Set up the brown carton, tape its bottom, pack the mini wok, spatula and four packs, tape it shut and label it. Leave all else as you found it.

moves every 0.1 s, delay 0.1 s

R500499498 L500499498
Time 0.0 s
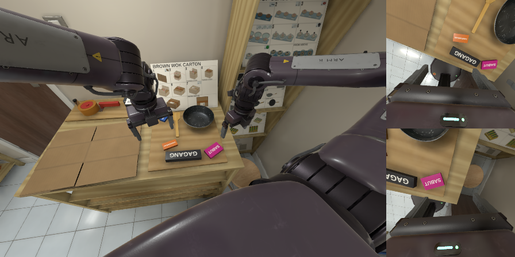C551 R543618337500600500590500545110e602527298 L463596319500600500590500545110e436492250 E474551

R500498499 L499498498
R500494499e498493501 L499494499e501496502
R500488499e498487501 L499488499e501490503
R499483498e499483502 L500484498e501485503
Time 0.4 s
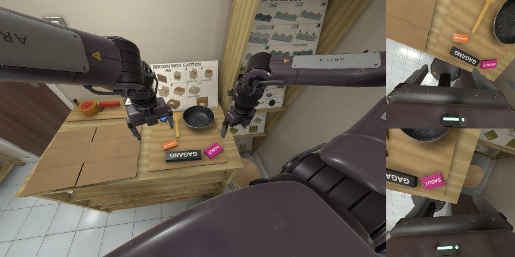C551 R544618337500600500590500545110e602527298 L463596319500600500590500545110e436492249 E474551

R500479498e499480501 L500480498e501482502
R500475498e499478500 L500475498e501480500
R500474498e499478500 L499474499e501480500
R500477498e499478501 L499478499e501481502
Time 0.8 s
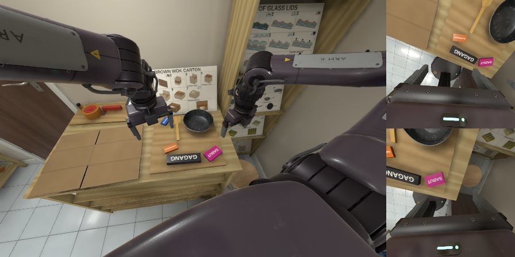C551 R543617337500600500590500545110e603528298 L463595319500600500590500545110e436492249 E474551

R500478499e498478501 L499479498e501481502
R500480499e498479502 L500480498e501482502
R500480498e498480501 L500480499e501482502
R499481498e499480501 L500481499e501482503
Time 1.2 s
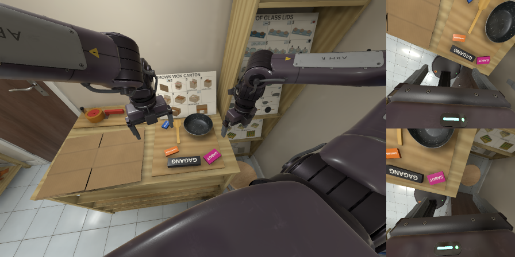C551 R544616336500600500590500545110e603526297 L463594319500600500590500545110e436491249 E474551

R499480498e498479502 L499480498e501481502
R500478498e498478501 L499479498e501481502
R500479498e499479501 L499480498e501482503
R500480498e499479502 L500480498e501482503
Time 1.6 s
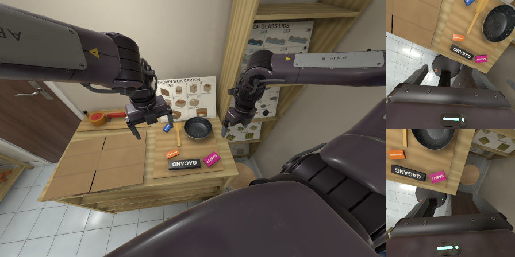C551 R544616336500600500590500545110e603527297 L463594319500600500590500545110e436492249 E474551

R500480499e498479502 L500480498e501481503
R500478499e498478501 L500478498e501481502
R500479498e498479501 L499479498e501482502
R500480498e498480502 L499481499e501482503
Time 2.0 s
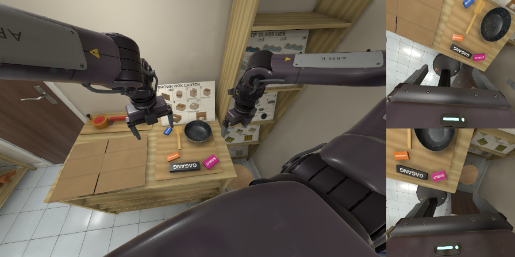C551 R544617337500600500590500545110e603527297 L463594319500600500590500545110e436492249 E474551

R499479498e498479502 L499480498e501481503
R499478498e498477501 L500478498e501481502
R500479498e498478501 L500479498e501482502
R500483498e498481502 L499483498e501483504
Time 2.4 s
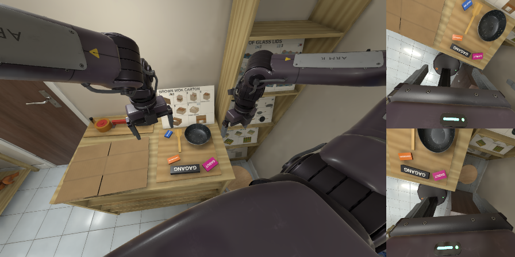C551 R543617336500600500590500545110e603527297 L463594319500600500590500545110e436492249 E474551

R500488498e498483503 L499488498e501486506
R500493499e498489503 L500494499e501493505
hold
hold
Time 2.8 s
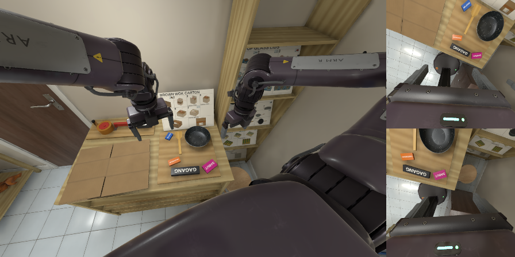C551 R544619337500600500590500544110e602527298 L463597319500600500590500545110e436492250 E474551

L499498498
hold
hold
E508502
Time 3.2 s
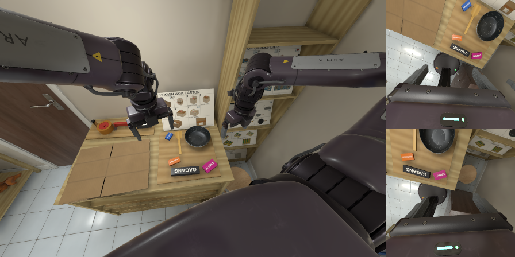C551 R544618336500600500590500545110e602527298 L463596319500600500590500545110e436492249 E474551

E531508
E557515
E573519
E568517
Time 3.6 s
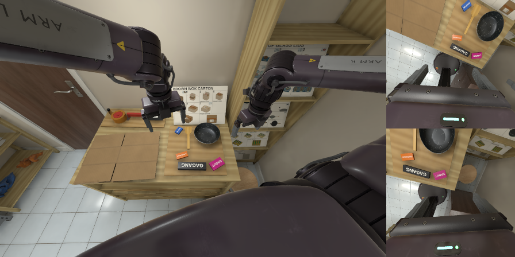C554 R564617326500600500597500526110e614526277 L481595324500600500597500526110e441490262 E485554

E545511
hold
R499499498
hold
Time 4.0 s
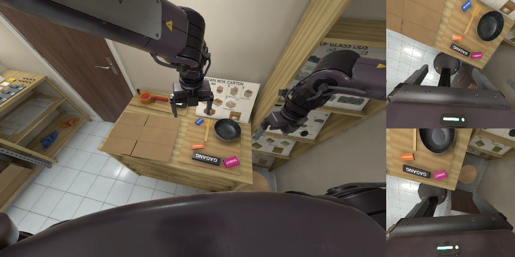C556 R578616315500600500599500511110e620525259 L496594326500600500599500511110e447490270 E494556

hold
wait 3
B500505500
B500514500
B500524499
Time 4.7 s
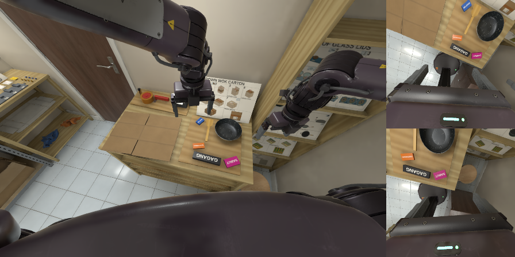C556 R578617315500600500599500511110e619525258 L497594326500600500599500511110e446490271 E494556

B500532499
B499540500
B499547500
B500553499
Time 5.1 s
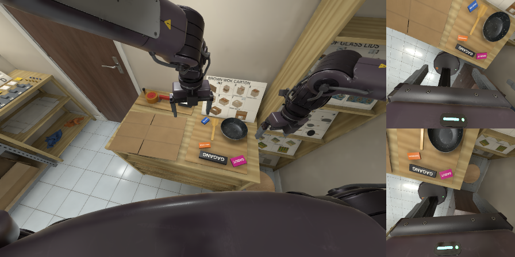C556 R577616315500600500599500511110e619524258 L495594326500600500599500511110e445489270 E494556

B500557499
B499561499
B499565499
B500567499
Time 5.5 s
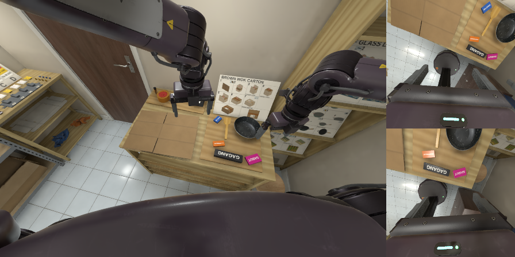C556 R578617315500600500599500511110e616525258 L496594326500600500599500511110e443490270 E494556

B500567499
B500565499
B499563499
B499559499
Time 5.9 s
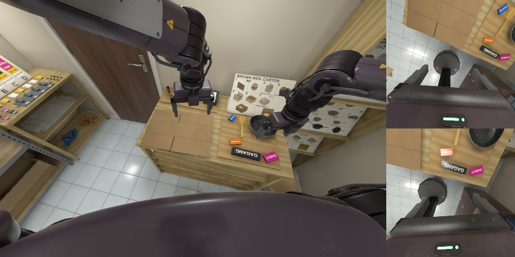C556 R579616315500600500599500511110e618525258 L497594326500600500599500511110e445490270 E494556

B500555499
B500549499
B499542499
B499535500
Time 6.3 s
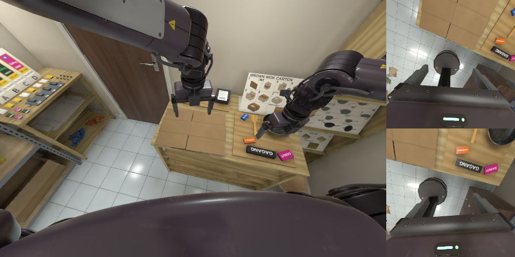C556 R579616315500600500599500511110e621525258 L497594326500600500599500511110e448490271 E494556

B500527500
B500518500
B500508500
hold
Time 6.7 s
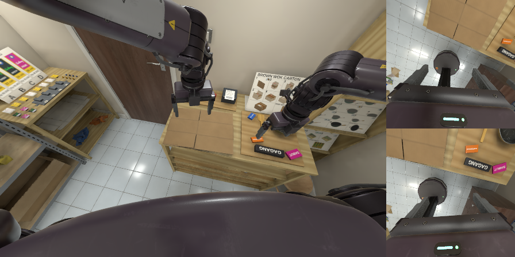C556 R579616315500600500599500511110e622525258 L497594326500600500599500511110e449490271 E494556

hold
hold
hold
hold
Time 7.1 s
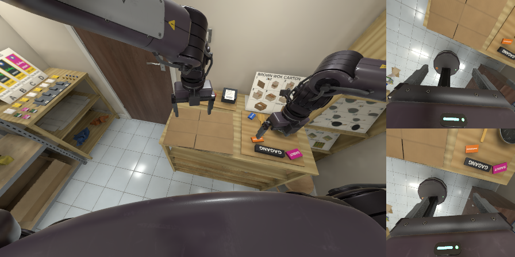C556 R578617315500600500599500511110e620525258 L497594326500600500599500511110e447490271 E494556

hold
hold
hold
hold
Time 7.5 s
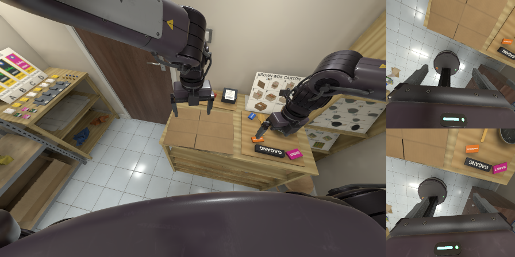C556 R578616315500600500599500511110e621525258 L497594326500600500599500511110e448490271 E494556

R502508504504504505460e506511492 L499503499498493501460
R503517509507508510460e512525483 L496506498496486502460
R503520511508509511460e511524481 L496507498495484502460
R502521512509509511500e506510482 L496508499494483502500
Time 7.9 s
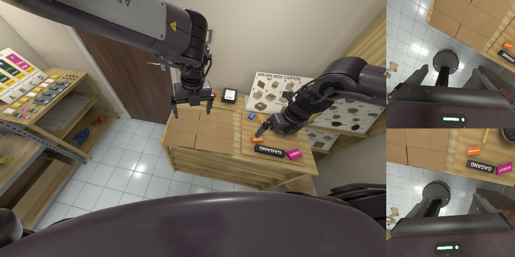C556 R579620318492600505600507505110e623531254 L496596326499600497598502521110e448491273 E494556

R502525515512512513460e501493483 L495509499494479502460
R504530518513516514460e500491488 L494511499494476502468
R506534519514518512460 L494512499493473502500
R505539521515518510500 L495513499493470502500
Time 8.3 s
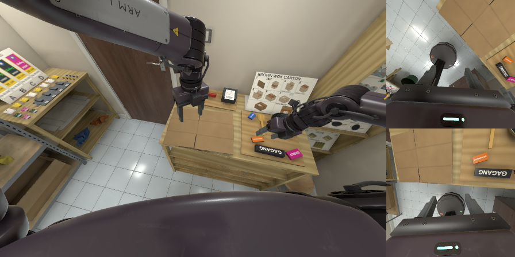C556 R581632325476594524596527489065e624531247 L494600326498599487586508551070e447496279 E494556

R500543520515516504500 L496515500493468502500
R494545516513512495500 L496515500494467502500
R486544511511505486500 L495515501495467501500
R478541506509497478500 L495515501495468501500
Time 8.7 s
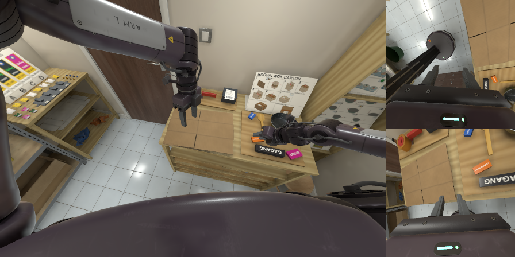C556 R580654335482584551590534475031e626552250 L493608327506597476546519587060e438507288 E494556

R473535502507491473500 L495515501496468501500
R471530499506488471500 L496515502498467501500
R472525497505485470500 L496516502498467501500
R472522496504484471500e477546513 L496516502499467500500
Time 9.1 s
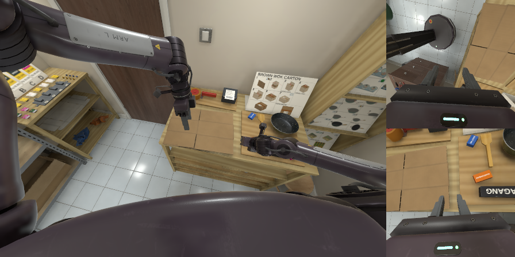C556 R571667337505581558599503488031e622574252 L492614328516596475504524597060e431514291 E494556

R471519496504483472500e474538521 L497517503500467500500
R471517495504482472500e470533529 L496517505501467500500
R471516494504481472500e465529537 L496518505502466500500
R471514495504481472500 L496518505502466500500
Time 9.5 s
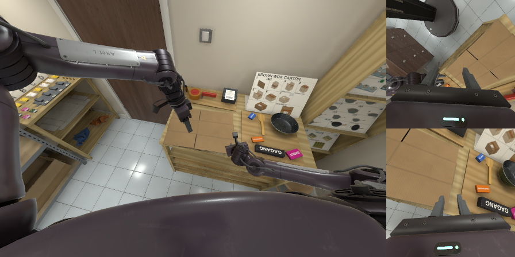C556 R559677336522572566591461512031e612591260 L490622330526596486455525586060e419524294 E494556

R471513495504480473500 L496518506503467499500
R470513495504479474500 L495519507505467499500
R470512495504479474500 L495520507506467499500
R469511494504479474500 L496520507506468498500
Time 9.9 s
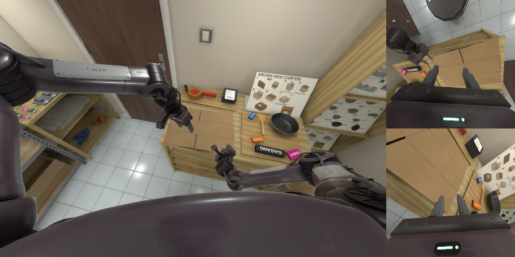C556 R546683334526557578561428533031e594601276 L489631334529596505418522553060e411532293 E494556

R469511494503479475500e459514512 L495521508507468497500e497517502
R469512495503479476500e467514502 L495522508509468497500
R478508496503484483500e481512494 L496523509510469496500
R491504496501493492500 L496525510511469494500
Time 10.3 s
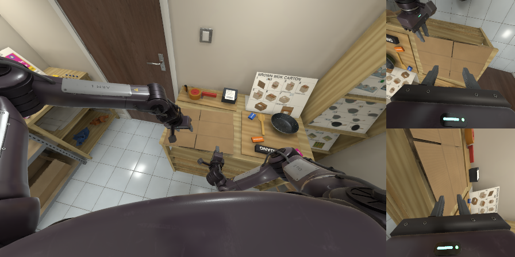C556 R533689333518544588516410541031e576608281 L487641338524593529403522510060e409540294 E494556

L497526511512470492500
R500499499 L498528512513471489500
L500530513513474484500
L501531513513477480500e500536495
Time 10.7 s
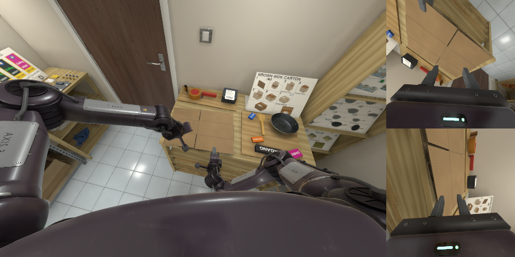C556 R530690332515542590507409541031e573610280 L486653343516583554412536470060e410554295 E494556

L502532513511480476500
L506532512508485472500e498541488
L507532512504490469500e494548481
L508531512501494468500e496549476
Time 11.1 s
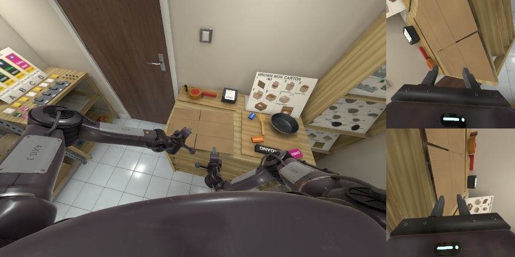C556 R530690332515542589507409541031e574609279 L488667349523567571443568454060e409571291 E494556

L509529511496498468500e501543477
L509529509491501468500e508534483
L507521506492503477500e509523490
L504507502497502490500e505510496
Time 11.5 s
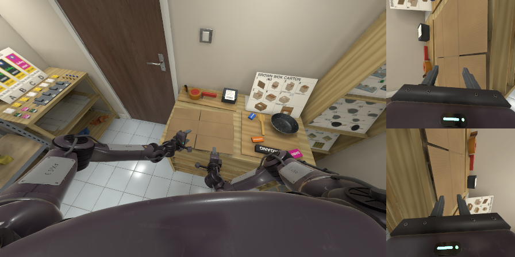C556 R530690332515542589507409541031e574610280 L491682355548554569485583446060e410590282 E494556

hold
L500499499500501500500
hold
hold
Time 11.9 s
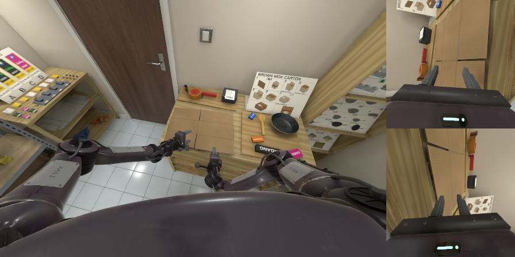C556 R530690332515542589507409541031e574609280 L492684355554552566491582443060e411592281 E494556

hold
hold
R500499498 L500498498
hold
hold
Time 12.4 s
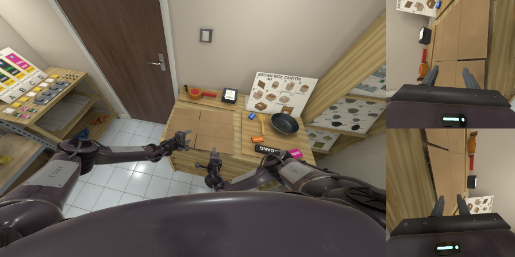C556 R530690332515542589507409541031e574609280 L492683355554552566491582443060e411592281 E494556

L500499499
hold
R500500499 L500503499
R500503501 L500521500
R501506502 L500534500
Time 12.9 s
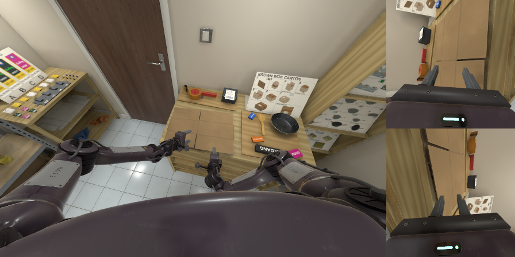C556 R530690332515542589507409541031e574610280 L492685355554552566491582443060e411592281 E494556

R501508503 L501527499
R501508504 L500514499
R500508503 L499509499
R500508503 L499509499
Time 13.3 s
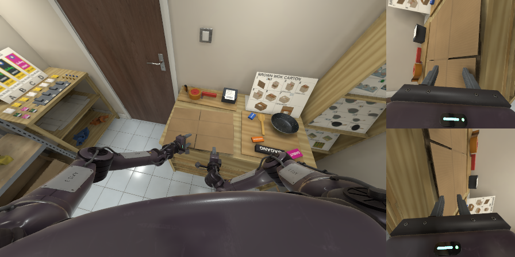C556 R531694334515542590507409541031e573611278 L492696356554552566491582444059e419600278 E494556

R500508504 L500508502
R501508505499500501500 L501506506
R501509505 L501506510
R501508505 L501506509500499501500
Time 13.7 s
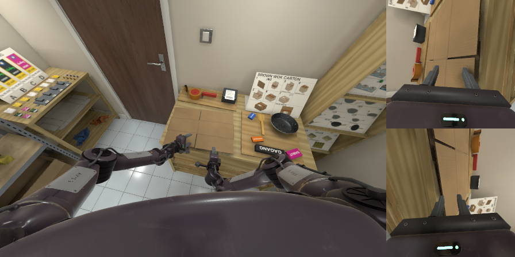C556 R531698337515542589507409542031e573612278 L493696358555551566491582444058e422601279 E494556

R500504502 L499506504
hold
hold
hold
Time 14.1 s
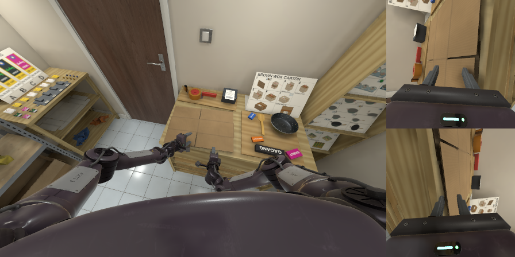C556 R531699338515543589508410542031e572612277 L493696360554551566492582444058e423602279 E494556

hold
hold
R500500501
R500500502
hold
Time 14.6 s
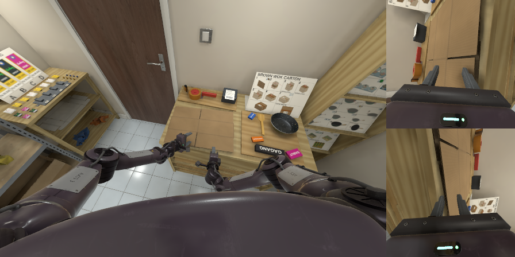C556 R531699338515543589508410542031e572612277 L493696360554551566492582444058e423602279 E494556

hold
hold
R501503504
R502506508501500499500 L499507500
R502506508
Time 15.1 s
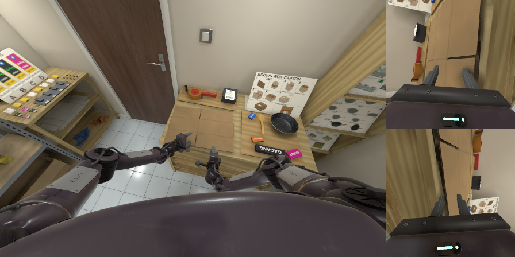C556 R531700339515543589508409542031e572612277 L493696360554551566492582444058e423602279 E494556

R501504506
R501503507
R501501509
R502500510
